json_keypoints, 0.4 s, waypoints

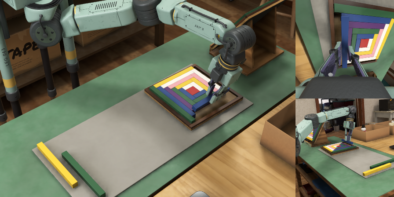R 768 269 875, -25 -1 -97, -97 1 25, 17. Base. Camera 1419 -580 1769, -57 50 -66, 66 75 0
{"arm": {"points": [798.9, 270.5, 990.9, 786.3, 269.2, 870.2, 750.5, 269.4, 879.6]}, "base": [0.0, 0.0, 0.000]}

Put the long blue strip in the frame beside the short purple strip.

{"arm": {"points": [803.0, 278.3, 988.8, 787.1, 278.8, 868.8, 756.8, 280.1, 877.0]}}
